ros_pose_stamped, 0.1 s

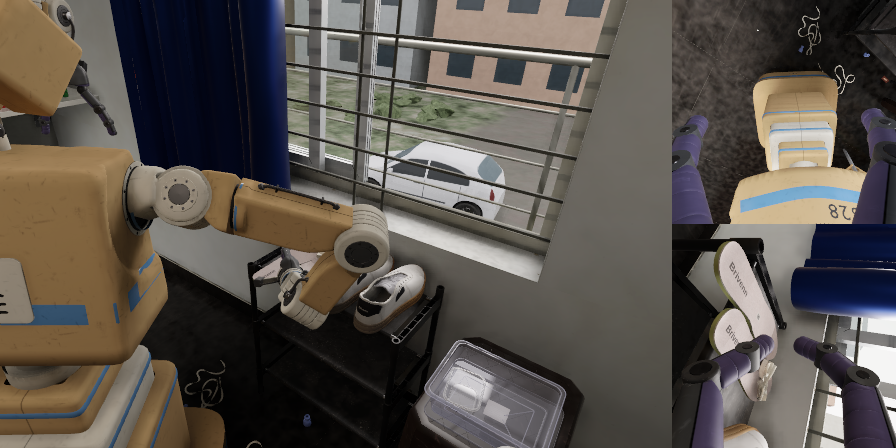R 352 -411 628, 93 19 -31, 31 6 95, 16, tips 0 -17 146, 0 16 146. L 405 55 962, 0 0 -100, 0 -100 0, 126, tips 0 75 146, 0 -74 147. Base. Camera -588 -486 1268, 87 -5 -48, -4 -100 3
right_pose: {position: {x: 0.3525, y: -0.4111, z: 0.6285}, orientation: {x: 0.514, y: 0.626, z: 0.456, w: 0.370}}
right_gripper: {position: 0.0158}
right_thumb: {thumb_x: 0.0000, thumb_y: -0.0166, thumb_z: 0.1461}
right_index: {index_x: 0.0000, index_y: 0.0159, index_z: 0.1465}
left_pose: {position: {x: 0.4050, y: 0.0547, z: 0.9620}, orientation: {x: -1.000, y: 0.000, z: 0.002, w: 0.001}}
left_gripper: {position: 0.1261}
left_thumb: {thumb_x: 0.0000, thumb_y: 0.0746, thumb_z: 0.1460}
left_index: {index_x: 0.0000, index_y: -0.0741, index_z: 0.1465}
base: {forward: 0.0000, left: 0.0000, turn_left: 0.000}

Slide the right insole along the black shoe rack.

right_pose: {position: {x: 0.3249, y: -0.3979, z: 0.6126}, orientation: {x: 0.479, y: 0.591, z: 0.505, w: 0.407}}
right_thumb: {thumb_x: 0.0000, thumb_y: -0.0169, thumb_z: 0.1461}
right_index: {index_x: 0.0000, index_y: 0.0155, index_z: 0.1470}
left_pose: {position: {x: 0.4050, y: 0.0546, z: 0.9620}, orientation: {x: -1.000, y: 0.000, z: 0.001, w: 0.001}}
